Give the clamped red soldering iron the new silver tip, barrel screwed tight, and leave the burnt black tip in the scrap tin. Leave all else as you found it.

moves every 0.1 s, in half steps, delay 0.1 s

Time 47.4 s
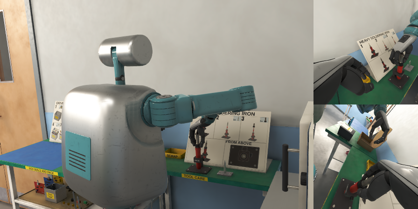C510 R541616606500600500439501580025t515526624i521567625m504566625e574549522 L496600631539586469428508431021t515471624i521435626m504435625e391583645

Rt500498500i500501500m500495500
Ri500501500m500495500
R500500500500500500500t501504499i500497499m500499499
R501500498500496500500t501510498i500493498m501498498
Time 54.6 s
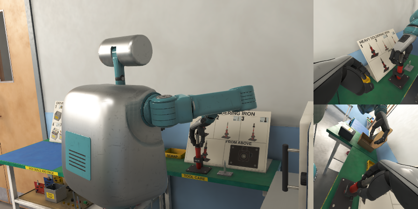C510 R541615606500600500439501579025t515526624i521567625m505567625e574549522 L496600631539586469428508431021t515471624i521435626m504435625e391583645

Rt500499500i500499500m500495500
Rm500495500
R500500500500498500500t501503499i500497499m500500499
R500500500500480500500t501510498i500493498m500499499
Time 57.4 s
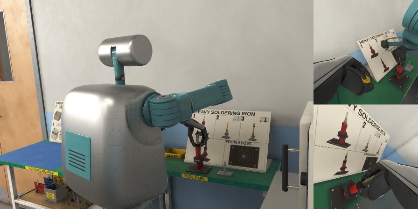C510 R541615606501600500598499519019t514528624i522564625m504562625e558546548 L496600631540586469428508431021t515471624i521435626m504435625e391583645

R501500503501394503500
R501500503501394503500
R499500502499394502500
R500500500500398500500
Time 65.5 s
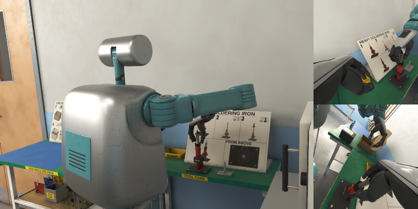C510 R541611606500600500435500576035t515522624i522572626m504572625e574547522 L496600631539586469428508431021t515471624i521435626m504435625e391583645

R500526500502512501500t500505500i500493500m500495500
Rt500504500i500493500m500495500
Rt500499500i500493500m500495500
Rt500499500i499498499m500495500
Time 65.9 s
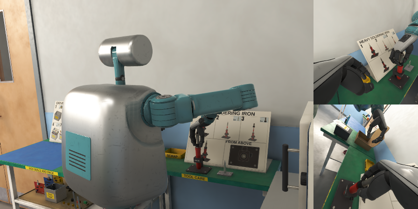C510 R541615606500600500441500581024t515526625i522565626m504565626e575548521 L496600631539586469428508431021t515471624i521435626m504435625e391583645

Rm500495500
Rm500494500
Rt500505499i500494499m500499499
Rt501511498i500491498m500497498
Rt501516496i500487497m500496497
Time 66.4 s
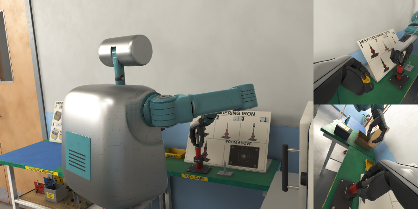C510 R541615606500600500441500581022t515526624i521564626m504561626e575548521 L496600632539586469428508431021t515471624i521435626m504435625e391583645

R501500498498484499500t501514497i499489497
R503500499498460499500t501511497i499490497
R503502499500432500500t501510498i499490497m501497499
R503502499500406500500t501509498i500491497
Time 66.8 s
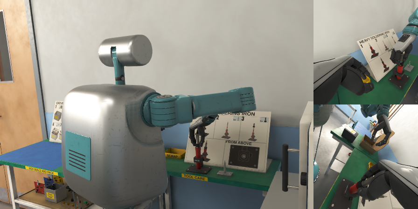C510 R541615606500600500427500568020t515527624i521564626m504561625e574550523 L496600632539586469428508431021t515471624i521435626m504435625e391583645

R501502498500392500500t500508498
R500502500500388500500t500507498
R502500501500388500500
R502500501499388497500m500497499
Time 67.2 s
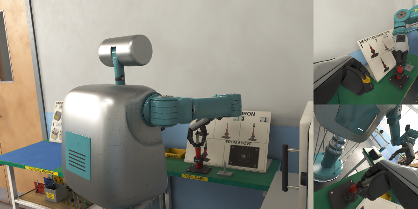C510 R541615606500600501400500497021t515527624i522563626m504562625e566557538 L496600631539586469428508431021t515471624i521435626m504435625e391583645

R502502501499388497500i499492498
R502500501499388497500
R502500501501388498500t501507499
R502500501501388498500
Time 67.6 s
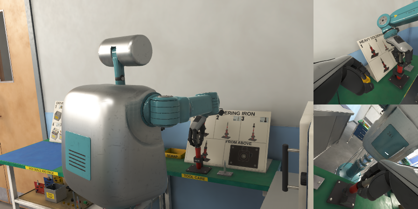C510 R541615606499600500434499425021t515527624i522563626m504562625e547557558 L496600631539586469428508431021t515471624i521435626m504435625e391583645

R502500501501400498500m500498499
R501500503500420496500
R501476503501448498500e499464502
R501438503501476498500e503438499
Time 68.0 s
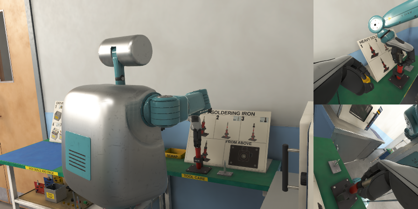C510 R541615606500600500493500400021t515526624i522563626m504562625e539555563 L496600631539586469428508431021t515471624i521435626m504435625e391583645

R502436501e501442498
R500466500e498470499
hold
hold
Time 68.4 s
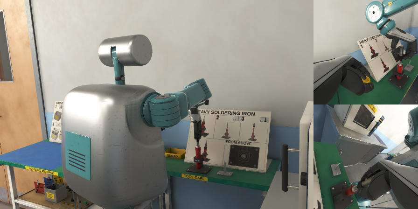C510 R541605606500600500499500400021t515526625i522563626m504562625e539545563 L496600631539586469428508431021t515471624i521435626m504435625e391583645

R500498500500502500500
R500484500500510500500
R502468501500520500500e493476502
R502454501500528500500t502508498e487460501
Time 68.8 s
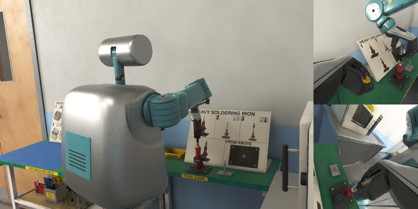C510 R541603606500600500494500400021t515526625i522563626m504561625e539545563 L496600631539586469428508431021t515471624i521435626m504435625e391583645

R499444502500534500500e482458502
R498440499500536500500e482454502
R501440498500536500500e484454498
R510448495501536503500e499464491
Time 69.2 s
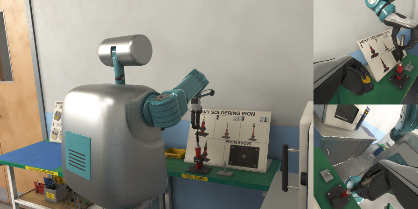C510 R542591606501600500470500405021t515526624i522563626m504561625e536536563 L496600631539586469428508431021t515471624i521435626m504435625e391583645

R523458490503538503500e518474481
R545476479507536505500e549478463
R563492471509534506500e568488452
R573498468510534506500e576496444
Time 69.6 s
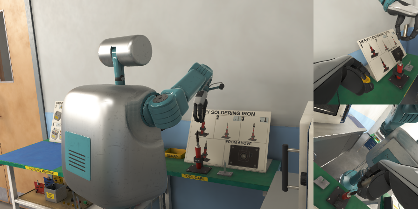C510 R548584603499600504446502416021t515526624i522563626m504561625e540529559 L496600631539586469428508431021t515471624i521435626m504435625e391584645

R571500466511536504500m500499500e572500442
R569504467511536504500e563504443
R566504470511534504500e558508445
R559506471510534506500e550510444
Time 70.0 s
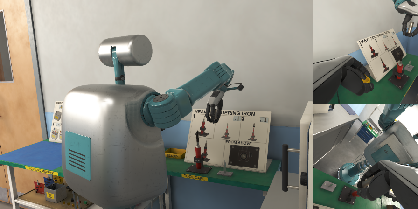C510 R562584597497599511428506431021t515526624i522563626m504561625e555529547 L496600631539586469428508431021t515471624i521435626m504435625e391583645

R554510472511534504500e546510447 L503500497
R547514478511534504500 L522498487
R542516480511534504500 L546498477
R535518482511534504500 L567498466
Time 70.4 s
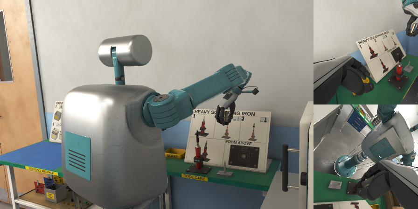C510 R574586592498598521411507455021t515526624i522563626m504561625e565531536 L499600630540586469428508431021t515471624i521435626m504435625e394585645

R531520482511536504500 L581496457
R530522484510536506500 L588496451
R530522484510534506500 L590496452
R528522483511534504500 L588498451
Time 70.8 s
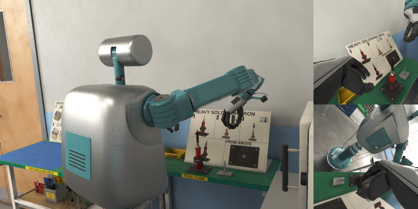C510 R581591589500596529402506480021t515526624i522563626m504561625e571533524 L516599621539586469428508431021t515471624i521435626m504435625e417595645

R528520483511534504500 L585500452
R528520483511534504500 L576510455
R529522486511534504500 L563524460
R527522485511534504500 L547532469
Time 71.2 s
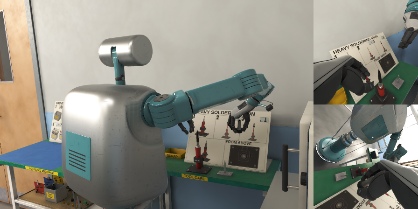C510 R588595585505593536400504505021t515526624i522563626m504561625e575535513 L534601611539587469428508431021t515471624i521435626m504435625e439598639

R528522483510534506500 L531532476t500497500i500504499m500502500
R528522483510536506500 L519526484t500495500i500506499m500504500e509506488
R527522485511536504500 L513518488i500505500
R527520485511534504500 L508510497t500496500i500504500m500504500
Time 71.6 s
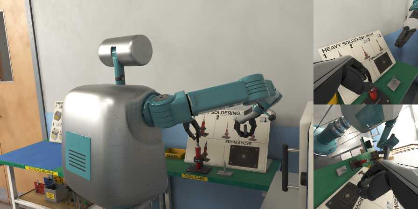C510 R594600582511591541405498531021t515526624i522563626m504561625e578538502 L540607607539587469428508431014t515468624i521440625m504437625e445601634

R525520486511532504500 Lt500496500i500504500m500504500
R521516489509526504500e500506468 L500500500i500505500m500504500
R516512491506518502500 Lt500496500i500499500m500504500
R508506497504510501500 Lt500501500i500499500m500504500
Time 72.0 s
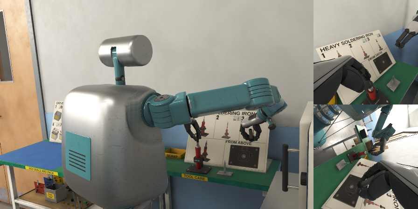C510 R599604580518588544414492550021t515526624i522563626m504561625e578541493 L541607606539586469428508431007t515465624i521443626m504442625e445601634

R503502499 Lm500504500
Lm500505500
Lt500499500i500501500m500502500
Lt500495499i500504499m500500499
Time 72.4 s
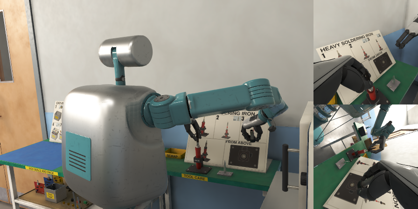C510 R600604580519588544415491553021t515526624i522563626m504561625e578541491 L541607606539586469428508431007t515466624i521441626m504446626e445602634

Lt500492498i500505498m500501498
L500496500t500496499i500502499m500500499
L500480500t500496499i500502499m500502499
L500460500i499503499
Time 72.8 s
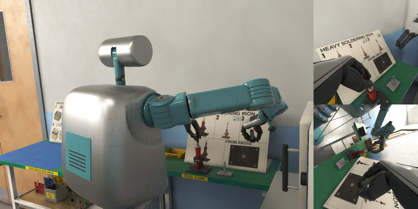C510 R600605580519588544415492553021t515526624i522563626m504561625e578541491 L541607606539587469428508431004t515463624i521443625m504445625e446602634

L497446501t500495499
L491442507503500499500
L466460525512502498500e479476526
L440486548518506498500e435484539
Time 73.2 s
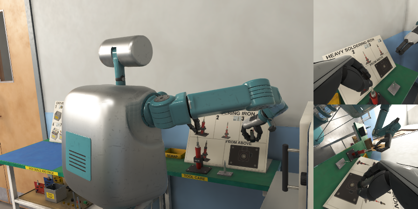C510 R600605580519588544415491553021t515526624i522563626m504561625e578541491 L539596607540587470428510431003t515463624i521443625m504446625e449598636

L425508561520508497500e407492541
L424522562520508497500e391498537
L429530565520506497500e384492527
L436536569522506498500
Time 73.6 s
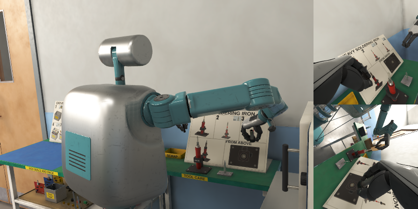C510 R600605580519588544415491553021t515526624i522563626m504561625e578541492 L524598620540590482425521437003t515463624i521443625m504446625e432595643

L448542576522508498500
L462548580520508497500i500504499
L480556583519506497500t500494498
L494558581519504497500
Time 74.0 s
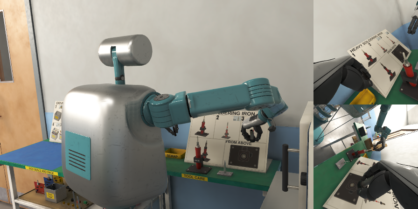C510 R600604580519588544415491553021t515526624i522563626m504561625e578541492 L514608637541591494422531445003t515463624i521443625m504446625e408592646

L505560581518504498500t501493498i500504499
L511562582516504498500i500505499m500503500
L516562579516504498500m500503499
L514558574514504497500
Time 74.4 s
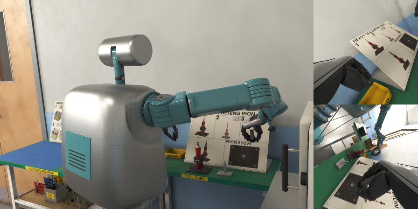C510 R600604580519588544415492553021t515526624i522563626m504561625e578541492 L515621655543590503421539452002t515462624i521444625m504446625e402591645

L511544558512504498500
L507530542509502499500
L504516523
L503506510
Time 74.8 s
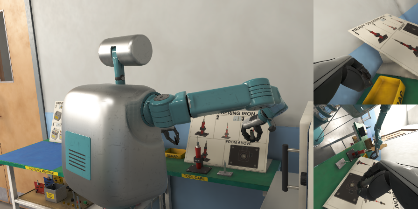C510 R600604580519588544415492553021t515526624i522563626m504561625e578541492 L517629666543590509420543457002t515462624i521444626m504446625e404592645

hold
hold
hold
L498520499
L498540499
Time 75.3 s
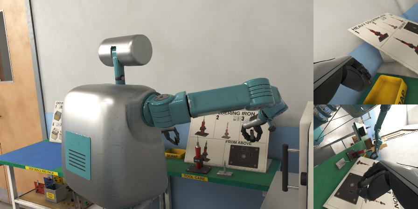C510 R600604580519588544415492553021t515526624i522563626m504561625e578541492 L517630667544589510421543457002t515462624i521444626m504446625e404592645

L499548497
L498542499
L498534499
L500526500t500495498m500501499
